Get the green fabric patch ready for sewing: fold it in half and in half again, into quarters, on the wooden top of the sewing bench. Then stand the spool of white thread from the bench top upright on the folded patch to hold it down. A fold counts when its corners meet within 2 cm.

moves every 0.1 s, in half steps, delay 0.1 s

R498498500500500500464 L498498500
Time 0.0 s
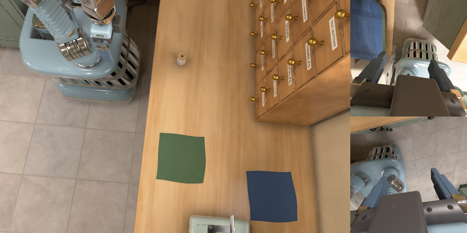C573 R463677361500600500492500400094e406660398 L510700496500600500492500400094e439664524

R505502489500504498500
R518508474497510494500
R532516453495518488500
R544522437492524483500
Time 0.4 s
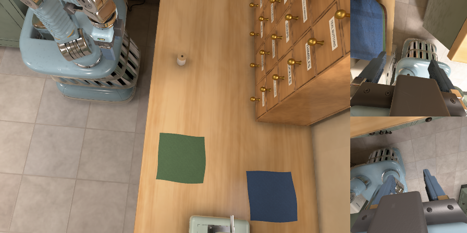C573 R465678358502600499488499401058e406660397 L510700496500600500492500400094e439664524

R553528423490530479500 L498496500
R560530414490534477500
R562530410490534477500
R563530407490534477500
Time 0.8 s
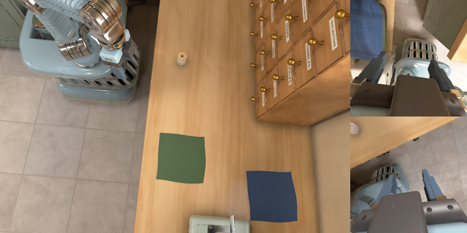C573 R476684342514599492467497406058e409660392 L510699496500600500492500400094e439664524

R561530408488536477500
R563530407488536475500
R560530410488534475500
R558528414490532477500
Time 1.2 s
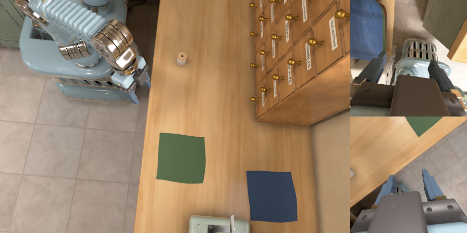C573 R488691324525595480446497416058e413662383 L510699496500600500492500400094e439664524

R551524425490530479500
R542518440492524483500
R526510461493516489500
R512502481
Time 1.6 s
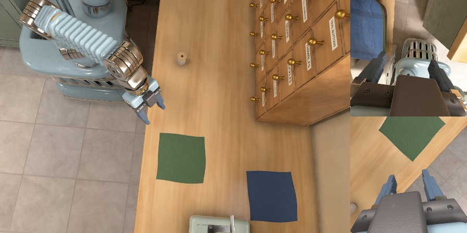C573 R497696310532590470431500428058e416664374 L510699496500600500492500400094e439664524

hold
hold
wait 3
R496494502
hold
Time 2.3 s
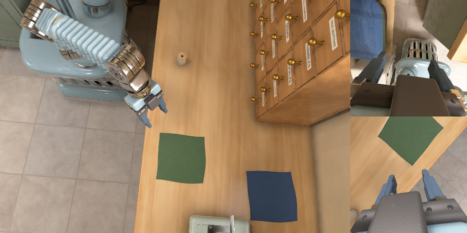C573 R498696309532589468430500429058e416665372 L510699496500600500492500400094e439664524

R496494502
R496496500
hold
hold
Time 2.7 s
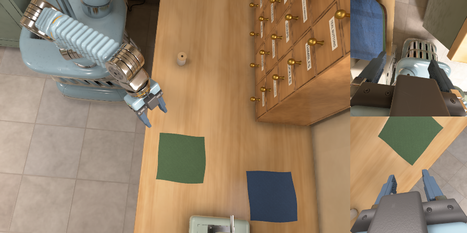C573 R498696309532589468430500429058e416665372 L510699496500600500492500400094e439664524

R512506483498496496500
R526516461495492492500
R540528440493488489500
R550534431491486487500
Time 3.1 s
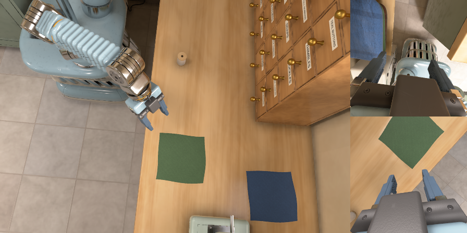C573 R500697306535588468432500427058e417666369 L510699496500600500492500400094e439664524

R553536425489484485500e515538430
R555536424489484485500
R548532431489488487500
R545528445491490491500
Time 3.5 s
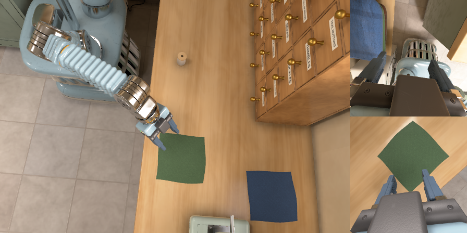C573 R510705291545582466439501421058e420673357 L510699496500600500492500400094e439664524

R538524460493494495500
R537524468498496496500
R534522477
R528518481
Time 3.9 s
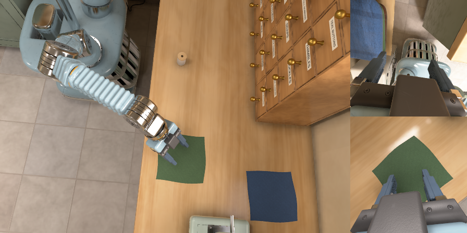C573 R519711282551579466443500418058e425681347 L510699496500600500492500400094e439664524

R517508490
hold
R498496500
hold
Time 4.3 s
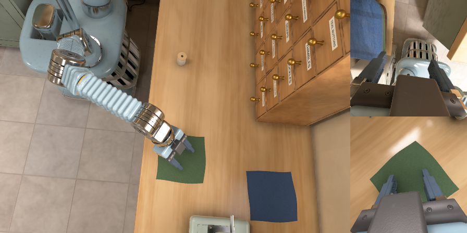C573 R523714279551579466444501417058e429684344 L510699496500600500492500400094e439664524

hold
R498498502
R498502502
R498506500
R498508500
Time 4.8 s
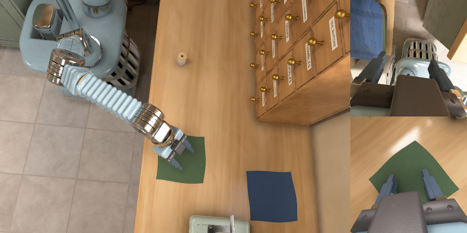C573 R523715279551579466443501418058e428684344 L510699496500600500492500400094e439664524

R498510502
R498508502
R498508502
R498496502
